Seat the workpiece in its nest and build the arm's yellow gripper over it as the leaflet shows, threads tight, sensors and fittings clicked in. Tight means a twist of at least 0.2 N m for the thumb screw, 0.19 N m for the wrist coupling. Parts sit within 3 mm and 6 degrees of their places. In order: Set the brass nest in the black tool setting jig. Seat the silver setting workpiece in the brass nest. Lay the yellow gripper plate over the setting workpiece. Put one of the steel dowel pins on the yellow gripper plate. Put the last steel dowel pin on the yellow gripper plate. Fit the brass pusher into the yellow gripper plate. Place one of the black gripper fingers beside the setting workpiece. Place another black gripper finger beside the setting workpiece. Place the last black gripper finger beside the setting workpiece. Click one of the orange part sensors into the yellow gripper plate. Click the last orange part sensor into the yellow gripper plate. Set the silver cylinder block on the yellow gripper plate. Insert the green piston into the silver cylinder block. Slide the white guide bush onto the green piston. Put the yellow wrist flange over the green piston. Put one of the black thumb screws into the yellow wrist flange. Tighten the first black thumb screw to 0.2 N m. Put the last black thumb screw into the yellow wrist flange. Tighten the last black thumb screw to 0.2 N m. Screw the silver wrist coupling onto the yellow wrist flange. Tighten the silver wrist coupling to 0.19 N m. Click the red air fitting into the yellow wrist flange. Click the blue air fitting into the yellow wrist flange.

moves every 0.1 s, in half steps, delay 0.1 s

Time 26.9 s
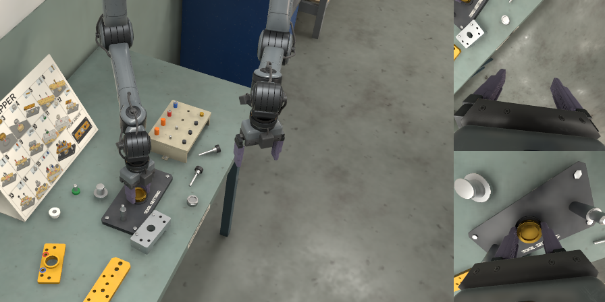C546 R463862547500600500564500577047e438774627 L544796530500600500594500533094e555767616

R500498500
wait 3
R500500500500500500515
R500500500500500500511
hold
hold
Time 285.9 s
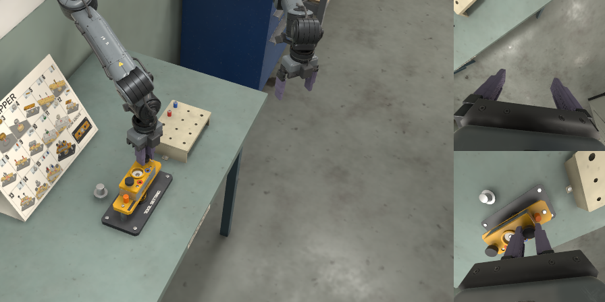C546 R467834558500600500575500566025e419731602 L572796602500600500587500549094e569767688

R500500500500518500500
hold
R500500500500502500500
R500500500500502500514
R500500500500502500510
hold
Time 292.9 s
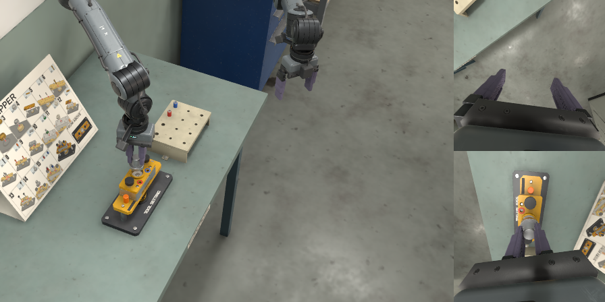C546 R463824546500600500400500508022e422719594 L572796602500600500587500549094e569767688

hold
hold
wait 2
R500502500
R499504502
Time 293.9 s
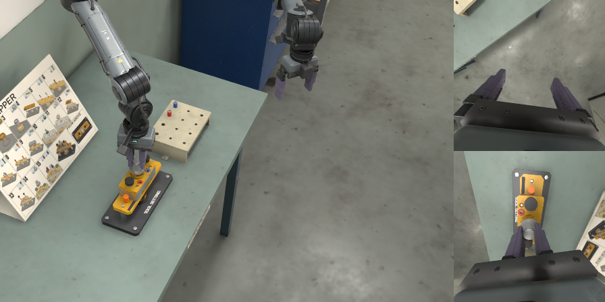C546 R463827546500600500400500509022e423720594 L572796602500600500587500549094e569767688

R500504500
hold
R500502500500500500500
hold
R500502500500506500500
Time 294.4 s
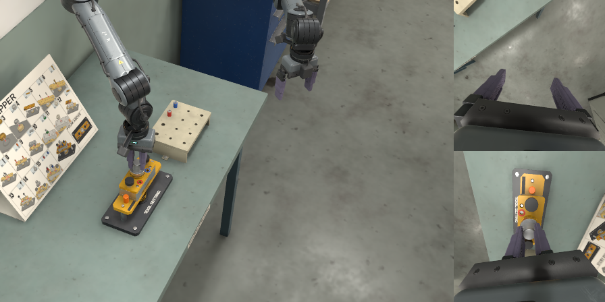C546 R463828546500600500400500509022e423720594 L572796602500600500587500549094e569767688

R500502500500540500500
R500502500500576500500
R500502500500590500500
R501502498500592500500
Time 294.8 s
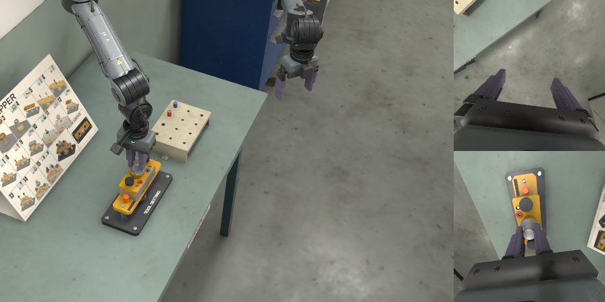C546 R463828546500600500411500546022e422722595 L572796602500600500587500549094e569767688

R501502498500594500500
R501502498500594500500e500506503
R501502498500594500500
R501502498500594500500
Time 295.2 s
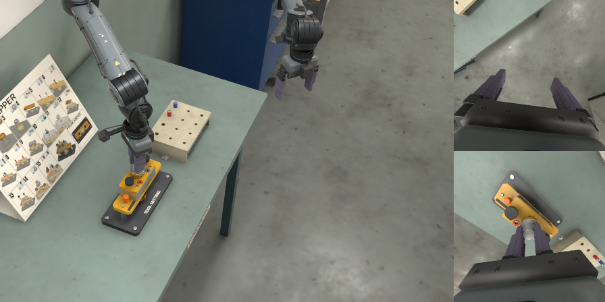C546 R463828546500600500462500593022e422724596 L572796602500600500587500549094e569767688

R501502498500594500500
R501502498500594500500
R501502498500594500500
R501502498500594497500
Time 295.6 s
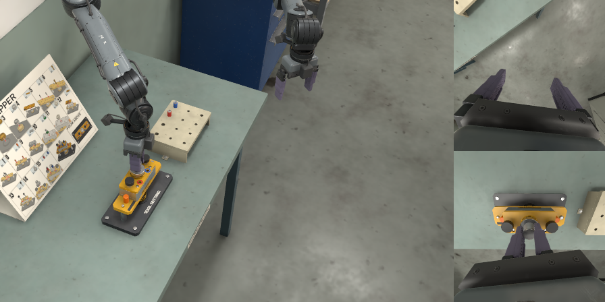C546 R463828546499600500533500595022e422727598 L572796602500600500587500549094e569767688

R501502498500594497500
R501502498501588498500
R501502498500554500500
R501502498500520500500
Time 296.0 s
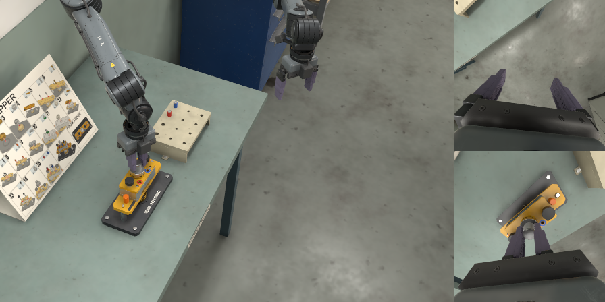C546 R463828546500600500584500555023e422730599 L572796602500600500587500549094e569767688

hold
hold
R500500500
hold
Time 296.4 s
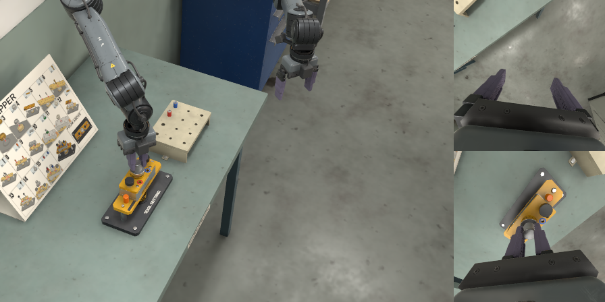C546 R463828546499600500586501552022e422730599 L572796602500600500587500549094e569767688

hold
hold
R501500498500500500514
R501500498500500500509
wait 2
R500500500
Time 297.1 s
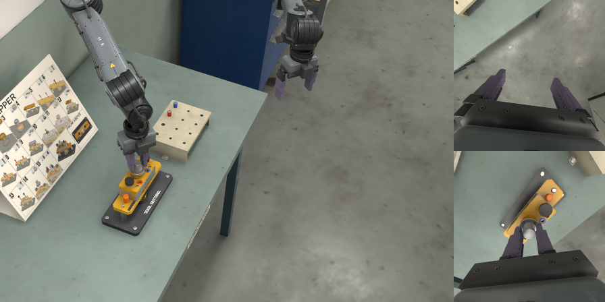C546 R463828546500600500586500552037e422730599 L572796602500600500587500549094e569767688

hold
R499500502500496500500
R500500500500464500500
R501502498501422498500
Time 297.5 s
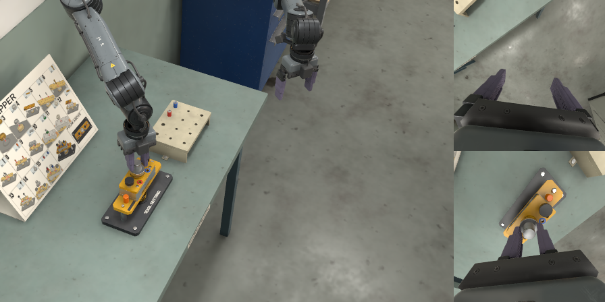C546 R463828546500600500579500561031e422730599 L572796602500600500587500549094e569767688

R501502498501402498500
R498500499500398500500
R500500500500396500500
R500500500500396500500
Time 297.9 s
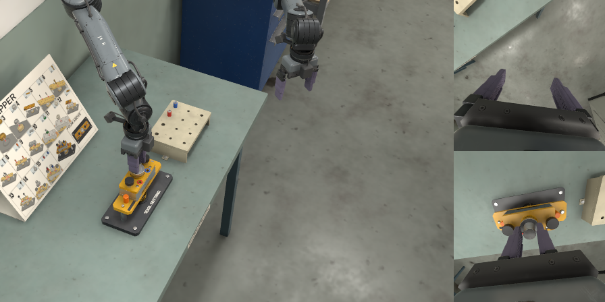C546 R463829546500600500513500599031e422727597 L572796602500600500587500549094e569767688

R502500501498398499500
R500500500500398500500
R500500500500396500500
R501500498500396500500
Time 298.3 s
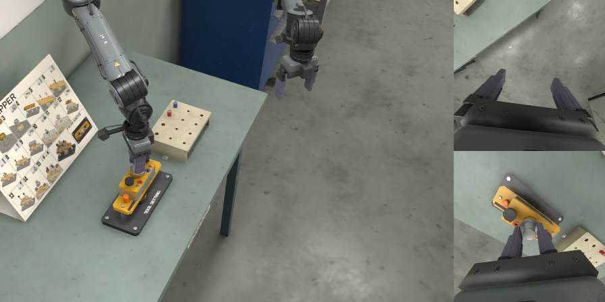C546 R463829546500600500438500578031e423724596 L572796602500600500587500549094e569767688

R499500502500398500500e503480490
R500500500498398499500
R498498499500396500500
R500500500500396500500
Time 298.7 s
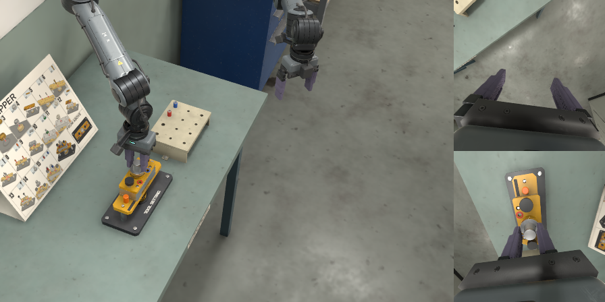C546 R463829546500600500400500510031e423720594 L572796602500600500587500549094e569767688

R503500500500398500500
R500500500500398500500
R500500500500396500500
R499500502500396500500
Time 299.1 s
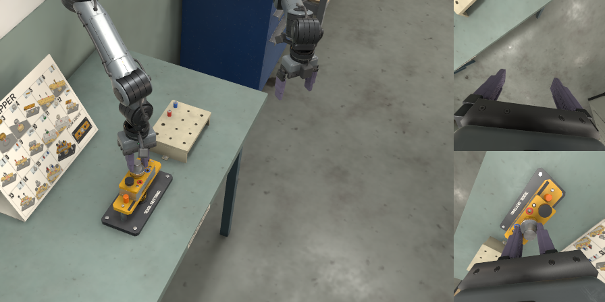C546 R463829546500600500424500436031e424717592 L572796602500600500587500549094e569767688

R500500500500398500500
R500500500500398500500
R500500500500396500500
R500500500501400498500
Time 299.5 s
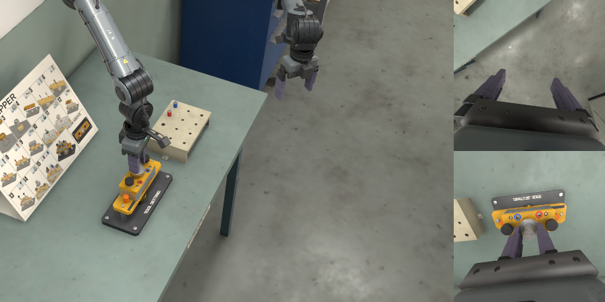C546 R463829546500600500493500400031e425714591 L572796602500600500587500549094e569767688

R500500500500434500500
R500500500500474500500
hold
R500500500500500500468
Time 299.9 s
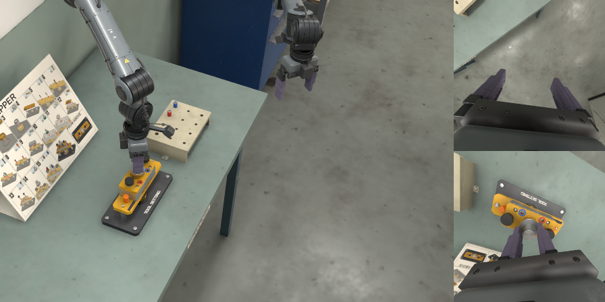C546 R463829546500600500523500403031e425713590 L572796602500600500587500549094e569767688

hold
hold
hold
hold
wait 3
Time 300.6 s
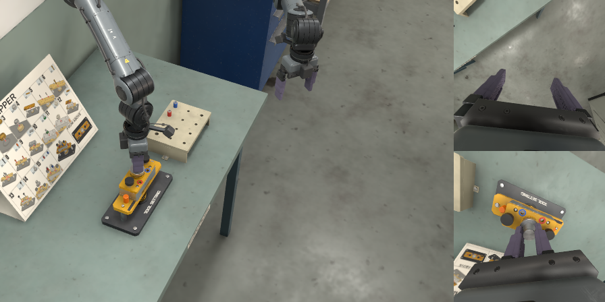C546 R463829546500600500523500403023e425713590 L572796602500600500587500549094e569767688

R500500497500504500500
R500500497500536500500e501498498
R500500497500578500500
R500500500500600500500
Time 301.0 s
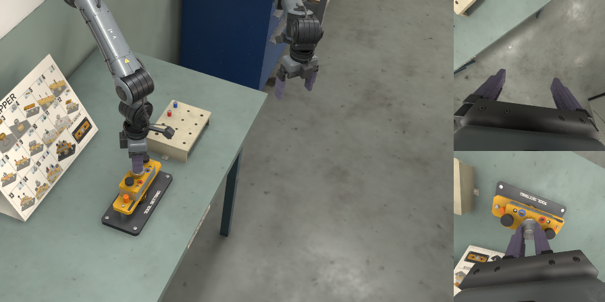C546 R463829546500600500504500400023e425714591 L572796602500600500587500549094e569767688

R500500500500604500500
R500500500500604500500
R500500500500604500500
R500500500500604500500
